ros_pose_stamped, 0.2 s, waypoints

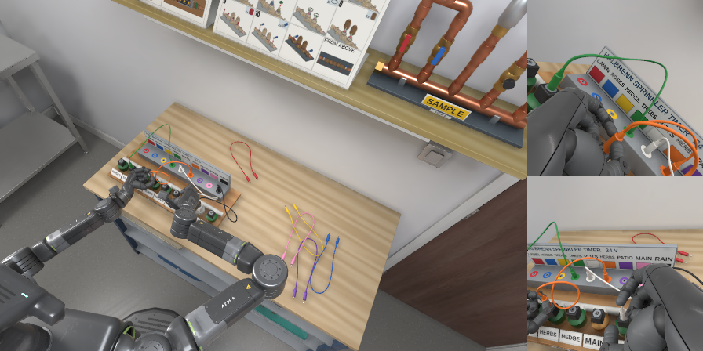R 520 -90 1032, 28 63 -72, 91 -42 -1, 14, tips 17 26 107, 17 68 108, 7 43 74, -10 40 66, -21 39 59. L 637 53 949, 57 -79 -24, -82 -58 -4, 0, tips 19 -35 106, 19 -56 108, 6 -45 63, -10 -43 56, -22 -42 50. Base. Camera 1 -389 2035, 56 0 -83, 16 -98 10
right_pose: {position: {x: 0.5198, y: -0.0895, z: 1.0323}, orientation: {x: -0.784, y: -0.497, z: -0.310, w: 0.204}}
right_gripper: {position: 0.0142}
right_thumb: {thumb_x: 0.0168, thumb_y: 0.0262, thumb_z: 0.1067}
right_index: {index_x: 0.0171, index_y: 0.0675, index_z: 0.1079}
right_middle: {middle_x: 0.0065, middle_y: 0.0432, middle_z: 0.0741}
right_ring: {ring_x: -0.0099, ring_y: 0.0398, ring_z: 0.0661}
right_little: {little_x: -0.0215, little_y: 0.0393, little_z: 0.0594}
left_pose: {position: {x: 0.6366, y: 0.0531, z: 0.9491}, orientation: {x: 0.693, y: -0.374, z: 0.554, w: 0.269}}
left_gripper: {position: 0.0003}
left_thumb: {thumb_x: 0.0191, thumb_y: -0.0351, thumb_z: 0.1059}
left_index: {index_x: 0.0188, index_y: -0.0563, index_z: 0.1076}
left_middle: {middle_x: 0.0063, middle_y: -0.0446, middle_z: 0.0629}
left_ring: {ring_x: -0.0100, ring_y: -0.0431, ring_z: 0.0561}
left_little: {little_x: -0.0219, little_y: -0.0417, little_z: 0.0505}
base: {forward: 0.0000, left: 0.0000, turn_left: 0.000}

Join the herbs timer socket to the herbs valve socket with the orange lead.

right_pose: {position: {x: 0.5203, y: -0.0893, z: 1.0321}, orientation: {x: -0.785, y: -0.497, z: -0.310, w: 0.204}}
right_gripper: {position: 0.0147}
right_thumb: {thumb_x: 0.0168, thumb_y: 0.0261, thumb_z: 0.1067}
right_index: {index_x: 0.0174, index_y: 0.0679, index_z: 0.1084}
right_middle: {middle_x: 0.0065, middle_y: 0.0433, middle_z: 0.0742}
right_ring: {ring_x: -0.0100, ring_y: 0.0397, ring_z: 0.0661}
right_little: {little_x: -0.0206, little_y: 0.0391, little_z: 0.0594}
left_pose: {position: {x: 0.6366, y: 0.0536, z: 0.9489}, orientation: {x: 0.695, y: -0.373, z: 0.552, w: 0.269}}
left_thumb: {thumb_x: 0.0181, thumb_y: -0.0351, thumb_z: 0.1059}
left_index: {index_x: 0.0188, index_y: -0.0553, index_z: 0.1076}
left_middle: {middle_x: 0.0063, middle_y: -0.0447, middle_z: 0.0628}
left_ring: {ring_x: -0.0102, ring_y: -0.0425, ring_z: 0.0560}
left_little: {little_x: -0.0216, little_y: -0.0417, little_z: 0.0504}
base: {forward: -0.0001, left: -0.0001, turn_left: 0.000}
